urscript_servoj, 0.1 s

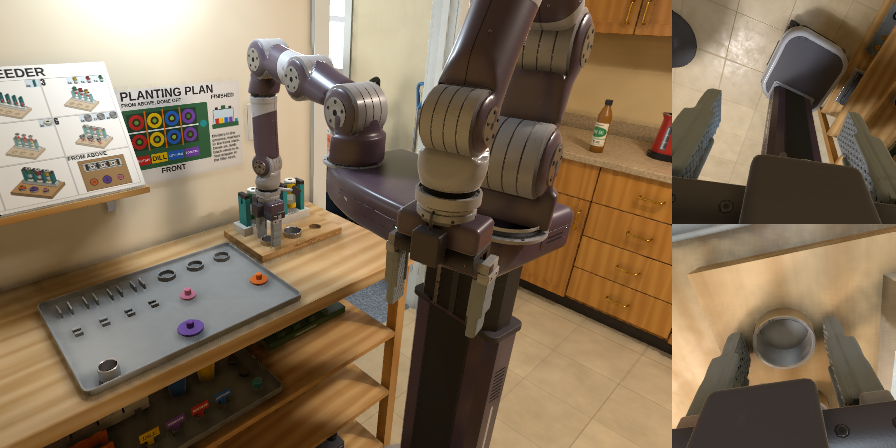R joints 85 74 -5 113 -22 -2 -70, 93 -528 923, 1 0 -100, 11 -99 0, 60. L joints 17 -19 41 121 0 37 0, 279 255 1214, -1 0 -100, 29 -96 0, 94. Torso joints 925. Base. Camera 651 559 1538, -54 -73 -42, -81 58 3
servoj([1.4827, 1.2867, -0.0892, 1.9768, -0.3792, -0.0373, -1.2144]) # right
rq_move(93) # right
servoj([0.2972, -0.3299, 0.7109, 2.1179, -0.0033, 0.6473, 0.0025]) # left
rq_move(0) # left
set_torso([0.925])
set_base([0.000, 0.000, 0.0000])

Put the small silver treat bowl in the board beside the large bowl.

servoj([1.4708, 1.2358, -0.0831, 2.0224, -0.3666, -0.0428, -1.2062]) # right
servoj([0.3003, -0.3285, 0.7114, 2.1168, -0.0025, 0.6468, -0.0013]) # left
set_base([0.000, 0.000, -0.0002])
